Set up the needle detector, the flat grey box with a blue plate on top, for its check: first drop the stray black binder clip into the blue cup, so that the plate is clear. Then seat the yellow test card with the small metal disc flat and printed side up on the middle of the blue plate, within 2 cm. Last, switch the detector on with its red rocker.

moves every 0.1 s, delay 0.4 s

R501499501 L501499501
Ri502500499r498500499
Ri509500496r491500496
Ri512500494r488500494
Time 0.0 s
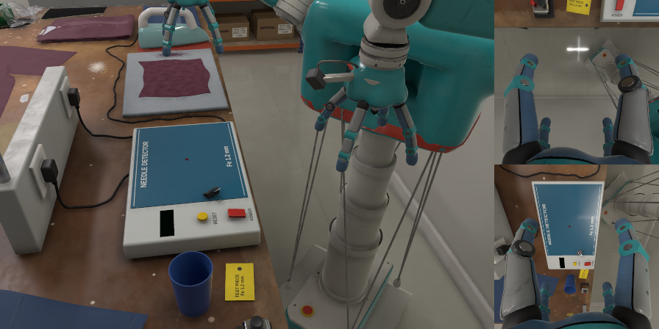C538 R472582462500600499581500442126t500427623i572500623m500572623r428500623e464543533 L544589382499600499419500558126t500573623i573500623m500427623r427500623e616548382

Ri520500488r480500488
hold
Ri513500490r487500490
Ri506500495r494500495
L500498501
Rt500501500m500499500
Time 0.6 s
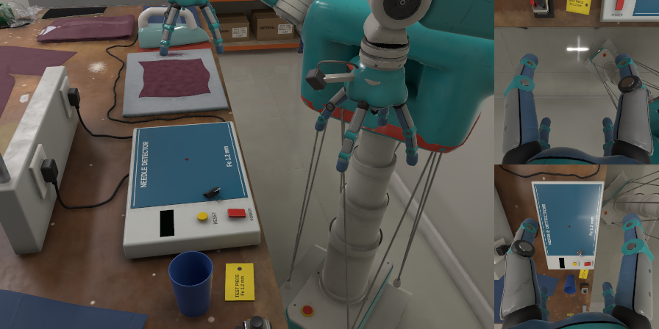C538 R472583462500600499581500442126t500427623i584500618m500572623r416500618e464543533 L544589382499600499419500558126t500573623i573500623m500427623r427500623e616548382

R501501499500498500500t500509500m500491500 L505503504
R502506495500494500500t500512500m500488500 L511509508
R503512491499489500500t500511500m500489500 L519517512
R504516488499485500500t500509499m500490499 L525525517
R505520486499483500500t500507500m500490500 L529529520
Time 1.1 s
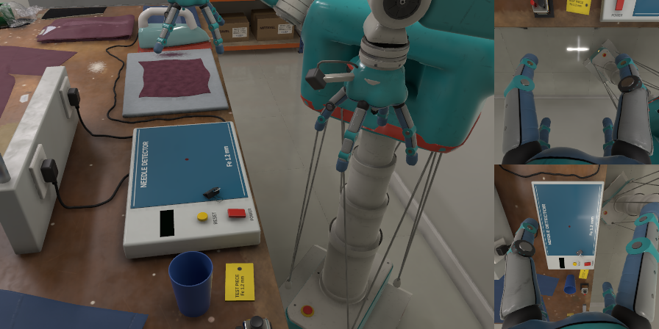C538 R472583462500600499581500442126t500428623i595500609m500572623r405500609e464543533 L544589382499600499419500558126t500573623i573500623m500427623r427500623e616548382

R506521484499482500500m500489500 L531531522
R505522483499481500500t500505500m500488500 L530529520
R505522484499481500500t500506500m500489500 L527526518
R505522484499481500500t500507500m500489500 L520519514
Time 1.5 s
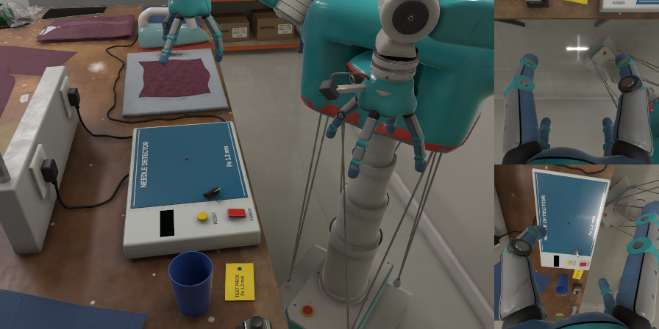C538 R473588458500600499589499454106t500440623i596500609m500559624r404500609e463544530 L551597387499600499419500558126t500573623i573500623m500427623r427500623e623550379

R505522484498481500500t500508500m500488500 L513512510
R505522484498482500500t500508500m500488500 L507506506
R505522484499482500500t500508500m500495500
R505522484499481500500t500509500m500494500
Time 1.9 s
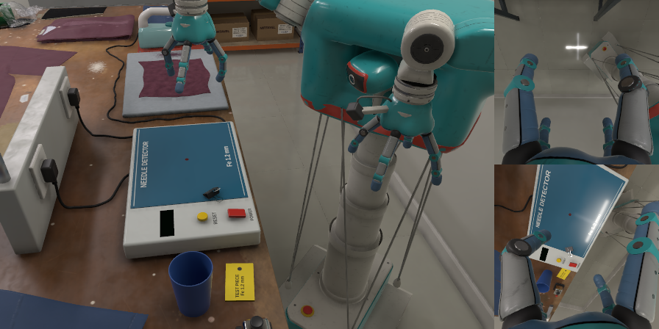C538 R475598451501600498598499480086t500447623i596500609m500546623r404500609e461547523 L563610395499600499419500558126t500573623i573500623m500427623r427500623e634554375

R504522484499481500500t500512500e500509483 L501498500
R504522484499481500500t500504499m500493498e500510482
R505522484499481500500t500515496i498500501m500476491r502500501e500511482
R505522484498482499500t500503499i500500499m500496499r500500499
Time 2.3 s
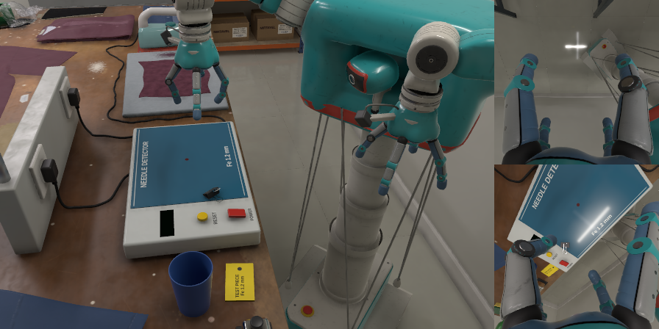C538 R477608443501600496600499508065t500457623i596500609m500535624r404500609e460551516 L567614397499600499419500558126t500573623i573500623m500427623r427500623e636555374

R505523484499482500500t500514496i499500501m500484494r501500501
R505522484499481500500t500498502i502500498m500512504r498500498
R505521484499481500500t500497502
R505520485499483500500
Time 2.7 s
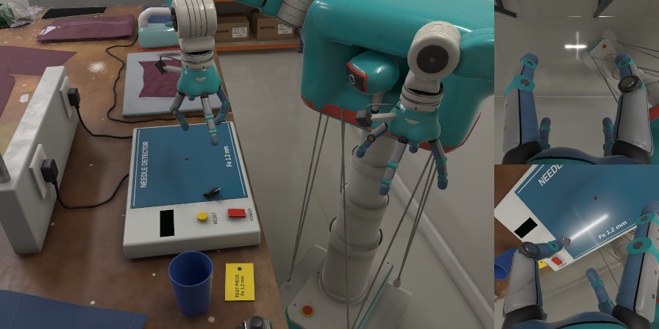C538 R479618436503600496593499536047t500467622i596500609m500527622r404500609e460556508 L567613397499600499419500558126t500573623i573500623m500427623r427500623e636555374

R504517488499486500500
R503511491499490500500i502500498r498500498
R502506495499493500500i502500498r498500498
R501503498i502500498r498500498
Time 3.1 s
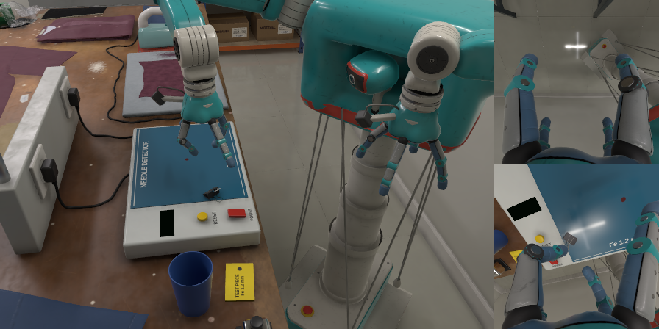C538 R480628428504600496580499561039t500472622i595500609m500524622r405500609e460562500 L567614397499600499419500558126t500573623i573500623m500427623r427500623e636555374

hold
R501499501500500500500i502500498r498500498
Ri502500498r498500498
Ri502500498r498500498
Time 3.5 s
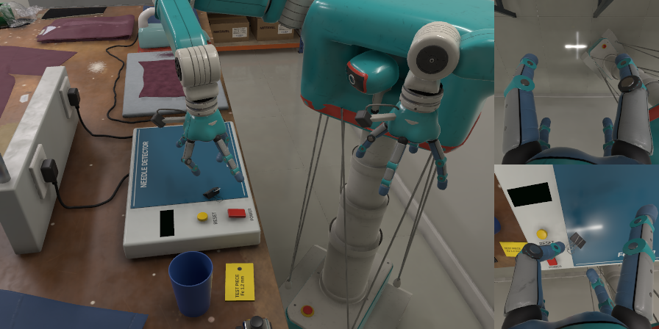C538 R482634424505600496569500572048t500469623i593500612m500530623r407500612e461566495 L567614397499600499419500558126t500573623i573500623m500427623r427500623e636555374

hold
hold
R501497501 L501498501
hold
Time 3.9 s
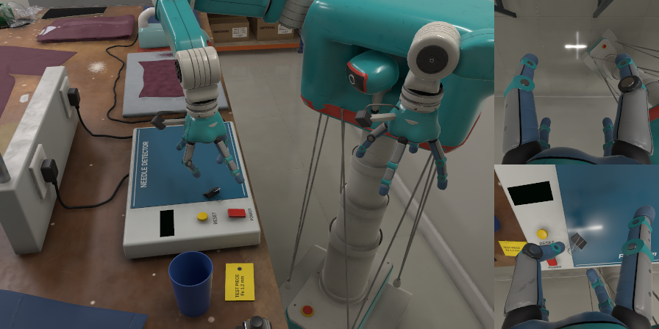C538 R482634424505600495568500574048t500469623i591500613m500531623r409500613e461567495 L567613397499600499419500558126t500573623i573500623m500427623r427500623e636555374

hold
R500498501
hold
R501501501500499500500
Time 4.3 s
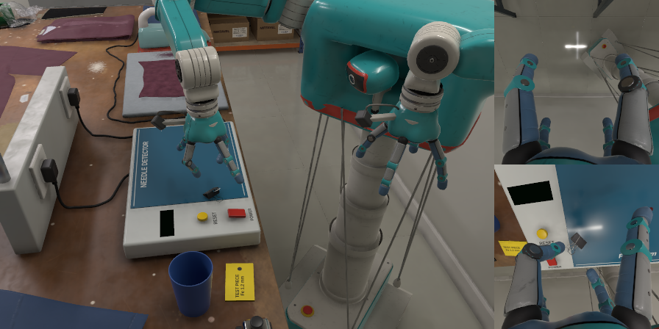C538 R482634424505600495568500574048t500469623i590500614m500531623r410500614e461567495 L567613397499600499419500558126t500573623i573500623m500427623r427500623e636555374

R503510501500496500500
R505520502500494500500
R505529502500493500500 L500498501
R504531501500494500500
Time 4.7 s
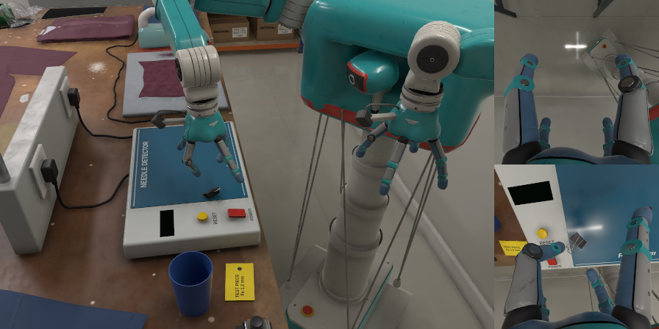C538 R482634424505600495568500573048t500469623i590500614m500531623r410500614e461567495 L567613397499600499419500558126t500573623i573500623m500427623r427500623e636555374

R502525501499496500500
R501516501 L501499501
R501507501500500500500
hold
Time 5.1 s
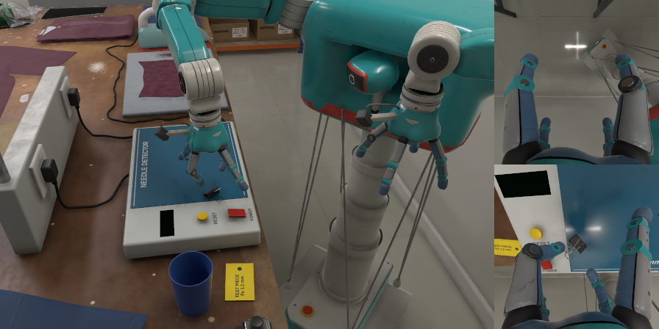C538 R483640424505600496563500578048t500469623i590500614m500531623r410500614e461571494 L567613397499600499419500558126t500573623i573500623m500427623r427500623e636555374

hold
hold
R500499501
R500501501500503500500
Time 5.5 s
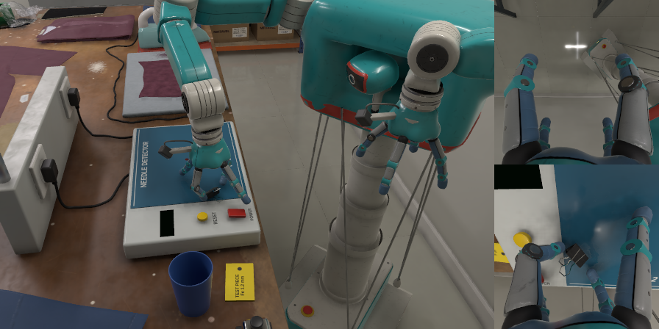C538 R484650424506600496559500580048t500469623i590500614m500531623r410500614e461575493 L567613397499600499419500559126t500573623i573500623m500427623r427500623e636555374

R500503501500505500500
R500504500499504500500
R501498501500500500500
hold
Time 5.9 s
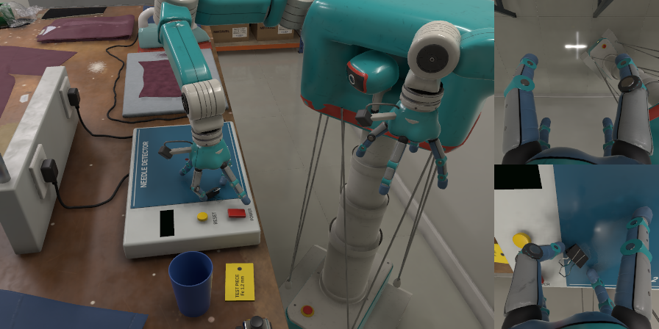C538 R484651424505600496560500580048t500469623i590500614m500531623r410500614e461575493 L567613397499600499419500558126t500573623i573500623m500427623r427500623e636555374

R500499500500500500500
hold
hold
hold
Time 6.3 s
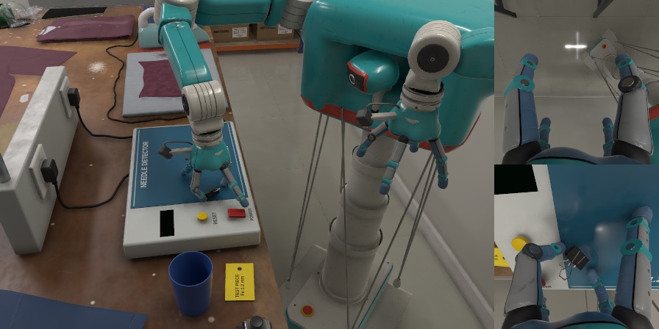C538 R483651424505600495563501577048t500470623i590500614m500531623r410500614e460576493 L567613397499600499419500558126t500573623i573500623m500427623r427500623e636555374

Rt500502500i506500495m500498500r494500495
R501498501500501500500t500505500m500495500
Ri506500495r494500495
Rt500505500m500495500
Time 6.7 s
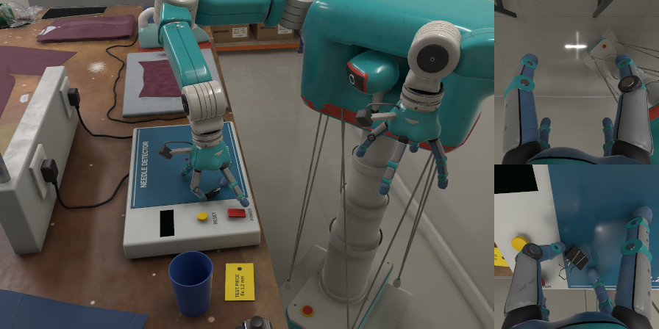C538 R483651424505600495563500578048t500469623i590500614m500531623r410500614e461576493 L567613397499600499419500558126t500573623i573500623m500427623r427500623e636555374

R500499500t500505500m500495500
Rt500505500m500495500
Rt500505500m500495500
Rt500505500m500495500
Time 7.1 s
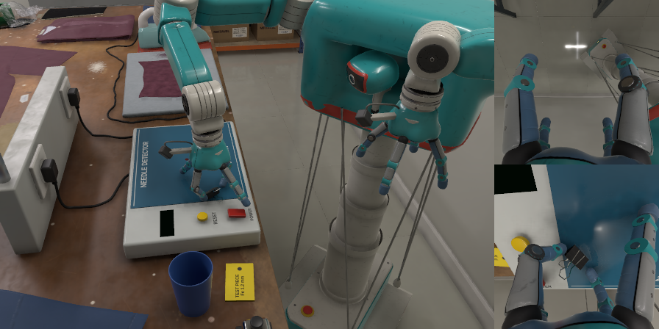C538 R484651424505600496564500577042t500473623i594500610m500528623r406500610e460576493 L567613397499600499419500558126t500573623i573500623m500427623r427500623e636555374

Rt500505500m500495500
Rt500502499m500498499
Rt500505497i499500501m500492496r501500501
Rt500509495i496500503m500487493r504500503
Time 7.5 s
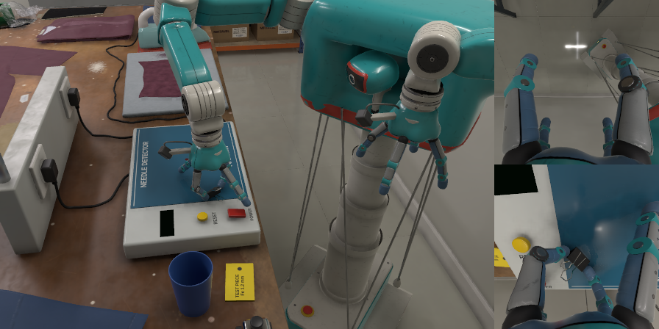C538 R483651424505600495564500577031t500478623i596500609m500523623r404500609e461576493 L567613397499600499419500558126t500573623i573500623m500427623r427500623e636555374

Rt500510495i493500506m500485493r507500506
hold
Ri495500504m500487494r505500504
Ri495500504r505500504
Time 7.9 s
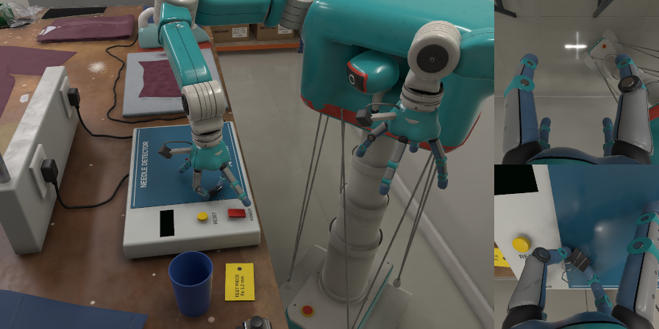C538 R483651424505600495563500577027t500480623i596500609m500521623r404500609e461576493 L567613397499600499419500558126t500573623i573500623m500427623r427500623e636555374

Ri495500503r505500503
R501497501
R501489500
R500478498499502500500i495500503r505500503
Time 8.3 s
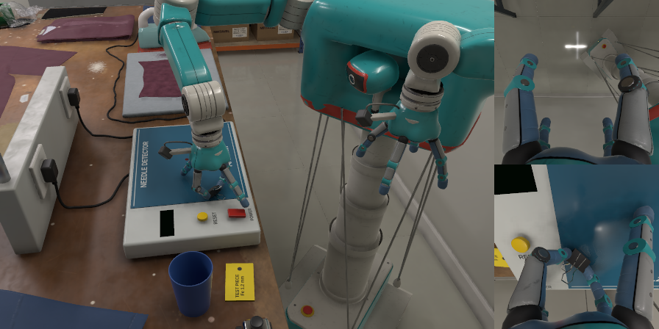C538 R483651424505600496563500577024t500481622i590500614m500519622r410500614e461576493 L567613397499600499419500558126t500573623i573500623m500427623r427500623e636555374

R499476488497507499500i494500503r506500503
R499479476494512499500
R498485469493516499500
R498488467492517499500i496500502r504500502
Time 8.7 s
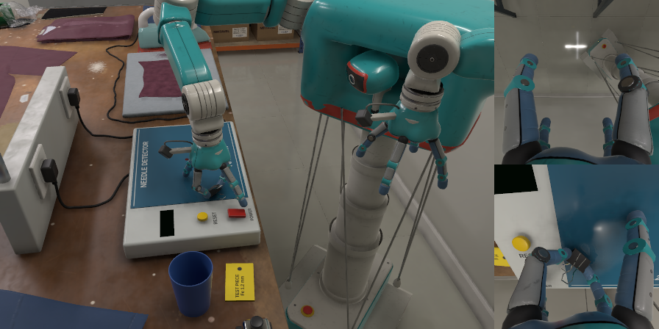C538 R484650424505600496563500577024t500481622i585500617m500519622r415500617e461575493 L567613397499600499419500558126t500573623i573500623m500427623r427500623e636555374

R498490467492517498500
R498490466492517498500
R498490466492518499500
R499490466492518499500
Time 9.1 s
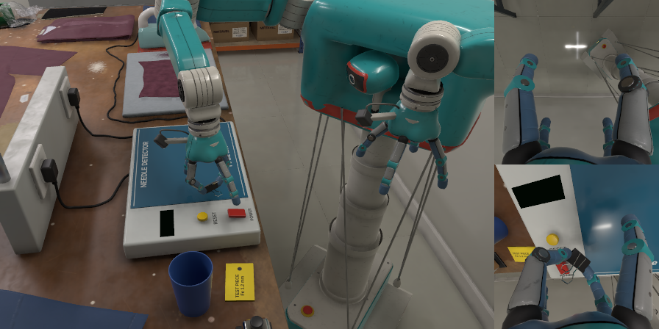C538 R483641415505599487575504566024t500481622i579500620m500519622r421500620e462572490 L567613397499600499419500558126t500573623i573500623m500427623r427500623e636555374

R498490467492517499500
R498490467491517499500
R498490466491517499500
R499490466492517498500
